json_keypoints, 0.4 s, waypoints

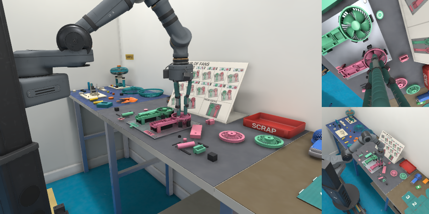R 405 -416 62, 0 0 -100, 97 -25 0, 21. Base. Camera -408 -688 319, 88 40 -26, 40 -91 -3
{"arm": {"points": [405.6, -415.4, 182.2, 385.3, -410.6, 62.3, 425.3, -420.8, 62.2]}, "base": [0.0, 0.0, 0.000]}

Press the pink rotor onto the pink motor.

{"arm": {"points": [405.4, -415.5, 170.0, 391.0, -412.3, 50.0, 419.5, -419.6, 50.0]}}
